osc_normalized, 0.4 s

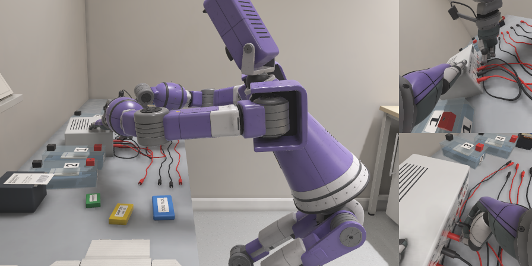R 635 -282 29, 27 50 -83, 28 -86 -43, 0, tips 18 35 106, 19 56 108, 6 45 62, -10 44 55. L 643 -132 60, 16 -19 -97, -59 77 -25, 30, tips 56 -104 75, 27 -143 97, 4 -154 100, -18 -144 98. Base. Camera 174 1250 518, 9 -96 -27, -99 -10 4

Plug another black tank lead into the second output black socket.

[0.019, 0.009, 0.000, 0.000, 0.000, 0.000, 1.00, 0.000, 0.000, 0.000, 0.000, 0.000, 0.000, 0.000, 0.000, 0.000, 0.000, 0.000, 0.000, 0.000, 0.000, 0.000, 0.000, 0.000, 0.000, 0.68, 0.000, 0.000, 0.000, -0.002, -0.011, -0.003, 0.006, 0.003, 0.007, 0.000, 0.000, 0.000, 0.000, 0.000, 0.000]
